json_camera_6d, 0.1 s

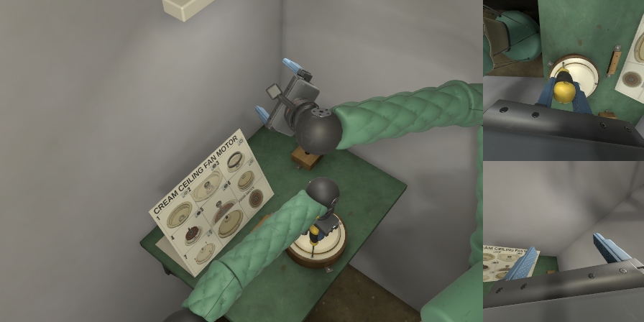R 73 -161 1086, -34 -51 79, 49 -81 -32, 110. L 221 209 1464, 4 60 80, -62 -61 49, 31. Camera 2392, -4 -60 -80
{"right": {"position": [0.073, -0.161, 1.086], "rotation": [-0.805, -0.275, -0.526, 0.486, -0.814, -0.318], "gripper": 0.110}, "left": {"position": [0.221, 0.209, 1.464], "rotation": [-0.782, 0.518, -0.347, -0.622, -0.613, 0.488], "gripper": 0.031}}

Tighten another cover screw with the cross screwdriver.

{"right": {"position": [0.072, -0.162, 1.087], "rotation": [-0.805, -0.275, -0.526, 0.486, -0.814, -0.317], "gripper": 0.110}, "left": {"position": [0.220, 0.207, 1.461], "rotation": [-0.750, 0.546, -0.373, -0.660, -0.583, 0.473], "gripper": 0.020}}
